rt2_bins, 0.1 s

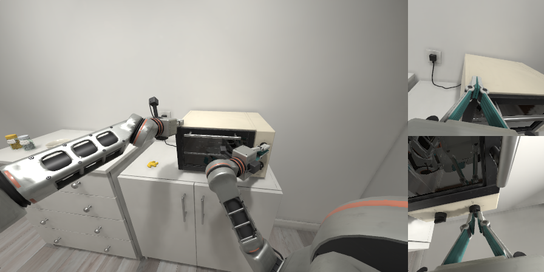R 458 -553 993, 5 -100 -1, 0 -1 100, 9. L 764 -333 1075, 56 -81 -20, -82 -57 0, 0. Camera 216 -55 1268, 73 -55 -40, -60 -80 0

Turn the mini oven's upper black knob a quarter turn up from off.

0 128 128 128 128 128 128 255 128 128 128 128 128 128 255
